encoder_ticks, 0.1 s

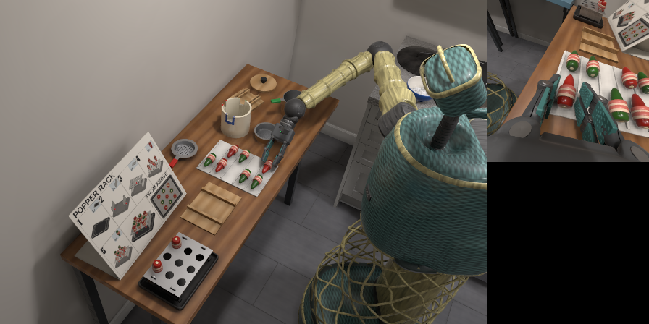R joints 123 101 37 136 -78 -32 140, 500 -300 46, 41 70 -59, 87 -50 1, 38. Torso joints 651. Base. Camera 716 1006 1464, -5 -67 -74, -100 1 6
3446,3193,2472,3599,1162,1682,3646,38,651,0,0,2048

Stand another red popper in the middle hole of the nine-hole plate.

3446,3192,2471,3599,1163,1683,3646,30,651,0,0,2048
